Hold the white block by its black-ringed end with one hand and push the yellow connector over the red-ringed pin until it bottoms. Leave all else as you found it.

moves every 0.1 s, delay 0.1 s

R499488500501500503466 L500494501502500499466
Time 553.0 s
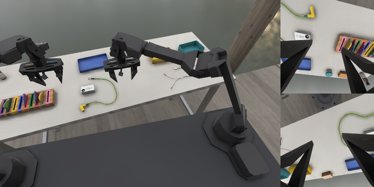C552 R483629372501600500402501479066 L404624362499600499402499480066

R500488501500502504500 L502498500501499500500
R501489503499506506500 L504505499500498500500
R503493508496515509500 L510512496500496500500
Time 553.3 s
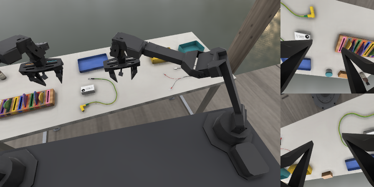C552 R483629372501600499402501480066 L404624362499600499402499480066

R505495514493527512500 L518520494500493500500
R506493518490536515500 L525523492500490499500
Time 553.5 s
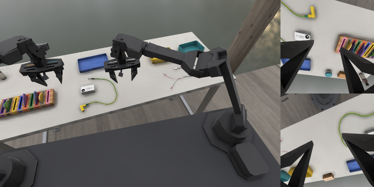C552 R483631373500600497401500484063 L405625362499600499403499478045

R507491521488541517500 L529523491501488499500
R506490522487543517500 L530523490501487499500
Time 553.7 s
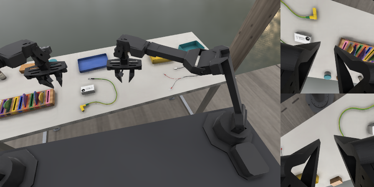C552 R484634375495600492400495503032 L408628360499600499404499472032

R506489522487544517500 L530523490501487499500
R505488521486545516500 L529524490501487499500
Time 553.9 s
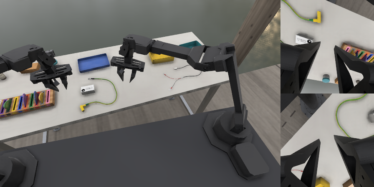C552 R485636378486598486404490526032 L412632359500600499406500465032

R505488521486545515500 L528526490501488499500
R505489521486545514500 L526529491501489499500
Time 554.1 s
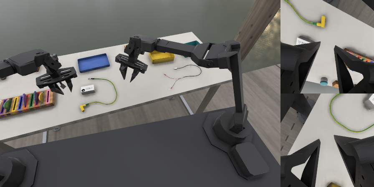C552 R486638380479596484411488544032 L415635358500600500408500460032

R505490521486545513500 L524533491500491499500
R504490519487542512500 L519533493500493500500
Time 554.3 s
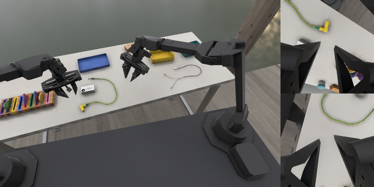C552 R487640384467593482430489570032 L420640356501600500412501452032

R503491517489536511500 L513532495
R502494513492527508500 L508526497500498500500
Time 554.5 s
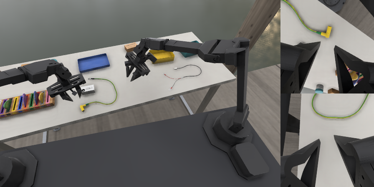C552 R488642387459590483449493586032 L424645355501600500415501448032

R502499508495517505500 L504519498500499500500
R501498505 L502512499
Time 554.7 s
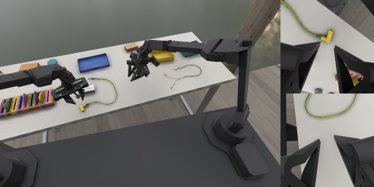C552 R489644389454587484464498593032 L425650354501600500415501447032

R500495503500504503500
hold
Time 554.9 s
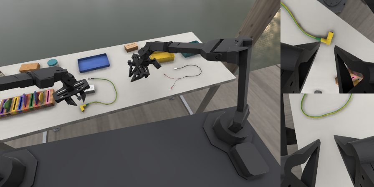C552 R489646389452587485470500595032 L425652354501600500416500446032

hold
hold
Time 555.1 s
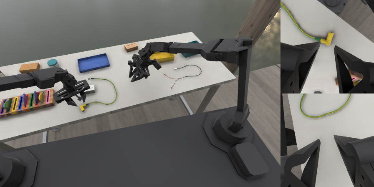C552 R489646389452586485471500596032 L425653354501600500416500446032

hold
R499490502501501502500
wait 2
L503497498501501499496
L504496496501502498500
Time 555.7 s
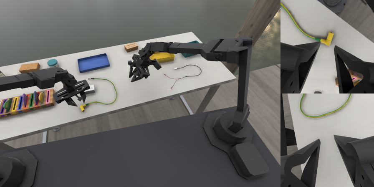C552 R489646389452586485471500596032 L425653354501600500416500446032

L505505492500503498500
L504515490499503498500
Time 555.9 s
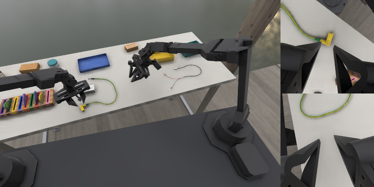C552 R489646389452586485471500596032 L426653354501600499416500446028

L503521491
L502525494
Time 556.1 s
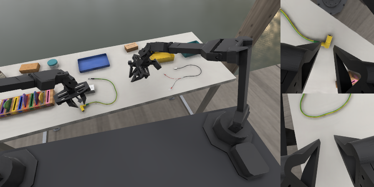C552 R489646389452586485471500596032 L426655352502600499415501448028

L502521497
L502514499
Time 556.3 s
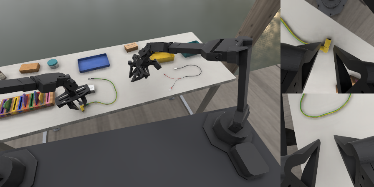C552 R489646389452586485471500596032 L426658351502600498414501448028

L501507499
hold
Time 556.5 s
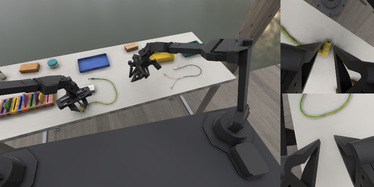C552 R489646389452586485471500596032 L426661351502600498414501448028

hold
hold
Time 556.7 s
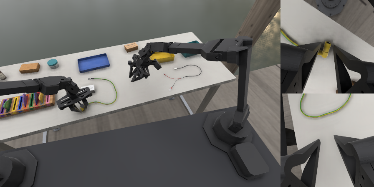C552 R489646389452586485471500596032 L426662351502600498414501448028

L501500500500501500472
hold
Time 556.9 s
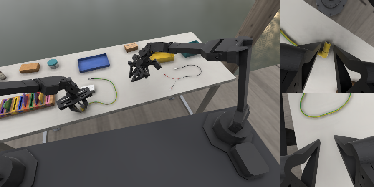C552 R489646389452586485471500596032 L426662351502600498414501448028

hold
hold
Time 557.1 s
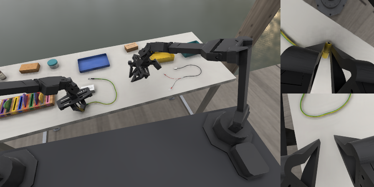C552 R489646389452586485471500596032 L426662351502600498414501449012

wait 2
L506493504500501499500
L513487509501503499500
L529483519501506499500
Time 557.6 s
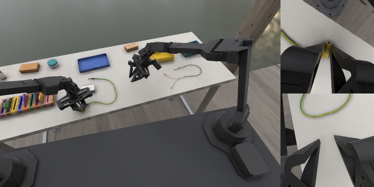C552 R489646389452586485471500596032 L426662351502600498414500449012

L544481529502510499500
L553484535501512499500
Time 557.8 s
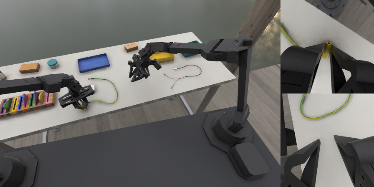C552 R489646389452586485471500596032 L430660354502600498413501451012

L557488538501513500500
L558493538501513500500
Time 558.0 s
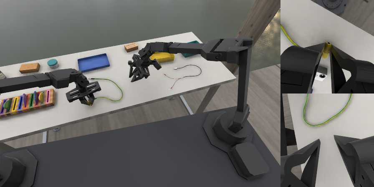C552 R489646389452586485471500596032 L438658359502600498410501457012

L558498537502513500500
L552503533502512499500
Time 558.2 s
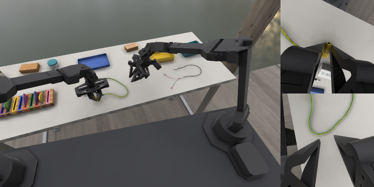C552 R489646389452586485471500596032 L447657365501600498407500463012

L544506528502510499500
L532507520502507499500
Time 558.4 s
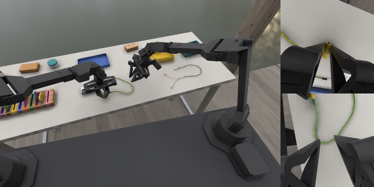C552 R489647389452586485471500596032 L455658369501600498405501469012

L521505514
L513502508
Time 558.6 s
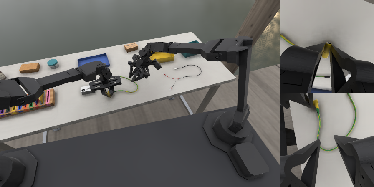C552 R489647389452586485471500596032 L459661372501600498404501473012

hold
L505495504
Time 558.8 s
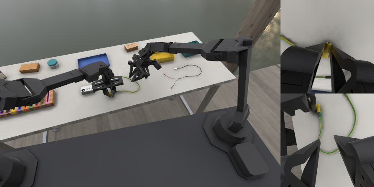C552 R489647390452586485471500596032 L460662373501600498404500473012

hold
hold
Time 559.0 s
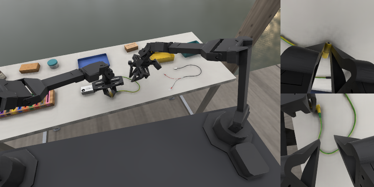C552 R489647390452586485471500596032 L461662373501600498404501473012

hold
L504488504502500498530
L505484505503500498500
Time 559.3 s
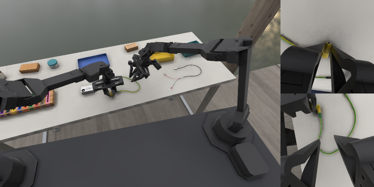C552 R489647390452586485471500596032 L461662373501600498404501473012

L505483505
hold
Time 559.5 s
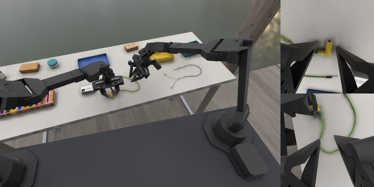C552 R489647390452586485471500596032 L461662374501600499404501473042

hold
hold
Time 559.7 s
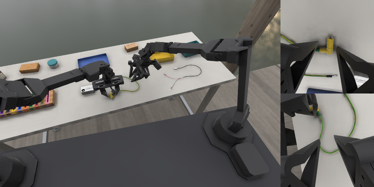C552 R489647390452586485471500596032 L461661374501600499404501473042

hold
hold
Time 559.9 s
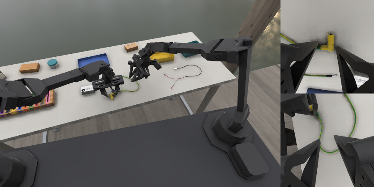C552 R489647390452586485471500596032 L461661374501600499404501473042

hold
R496492502 L505471505504499496524
R493494502 L503456506505497495500
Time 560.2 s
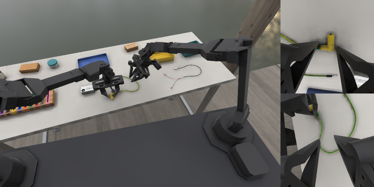C552 R489647390452586485471500596032 L461661374501600499404501473043

R487495499 L494448506504487492500
R480495497 L483442508503476490500
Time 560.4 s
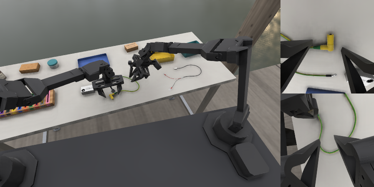C552 R489647390452586485471500596032 L461660374501600498404500472066

R475495494502500502500 L472446509502467488500
R474495493 L465455509500462487500
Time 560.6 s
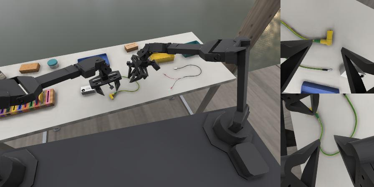C552 R487647389452586485472501596032 L458654374505600498409504459066

R474496492 L463462509500460487500
R474496492 L462467509499458487500
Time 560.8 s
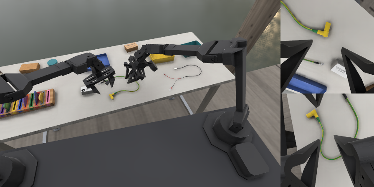C552 R483648387452586485472500596032 L453651375510599498420507441066

R474496491 L462470509499458487500
R474496491 L462473509499457487500
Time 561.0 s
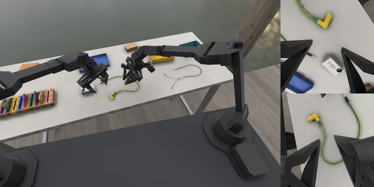C552 R480648386452586486472500596032 L447649376515599498436509424066

R474496491 L462476509499457487500
R474496491 L463477509498457487500
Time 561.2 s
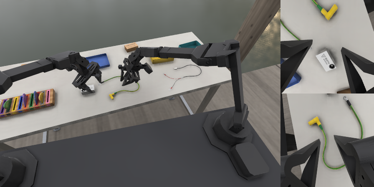C552 R477649384452586486472500596032 L441649377521598500456509411066

R474496491502500503500 L462479509498457487500
R474496491 L463481509498458487500
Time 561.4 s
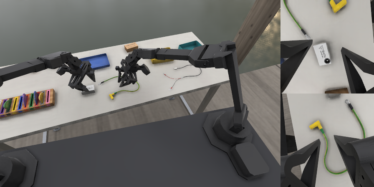C552 R474649383452586486472500596032 L435648378525597502478508403066

R476496493 L466484509499463489500
R479496494 L472487508499469490500
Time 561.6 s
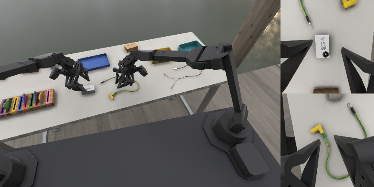C552 R470650381451586486472500596032 L429648379530595505501505400066

R484496497 L480493506500477493500
R488496499 L487498503500485496500
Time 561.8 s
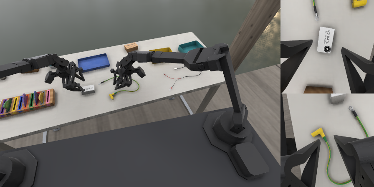C552 R468651380451586486471500596032 L425649380532594508518502402066

L493497502501492497500
L497493502502496498500
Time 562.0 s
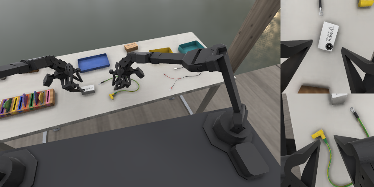C552 R467652379451586486471500596032 L423651380533594509525500403066

hold
hold
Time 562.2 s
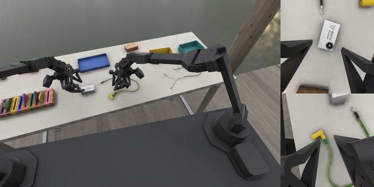C552 R467652379452586486471500596032 L422652380533594509527499404066

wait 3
R494492498501494502492 L501493504502500499492
R493493495500487502500 L502498506502502499500
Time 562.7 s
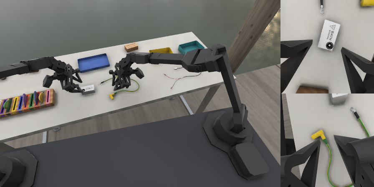C552 R467652379451586486471500596032 L422652380533594509527499404066

R492499489499479501500 L502507506501503499500
R492506486498476501500 L503517505500504499500
